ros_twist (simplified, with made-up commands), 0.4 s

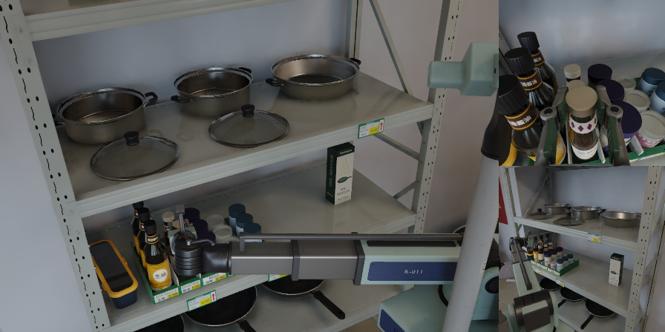R 580 611 219, 95 -18 -27, -18 -98 0, 34. Base. Camera -533 889 1075, 78 -36 -51, -44 -89 -5

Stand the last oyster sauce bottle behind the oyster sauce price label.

twist: {linear: {x: 0.003, y: 0.001, z: -0.065}, angular: {x: 0.00, y: 0.00, z: 0.00}}
gripper: {position: 0.000}
cmd_vel: {linear: {x: 0.000, y: 0.000}, angular: {z: 0.000}}
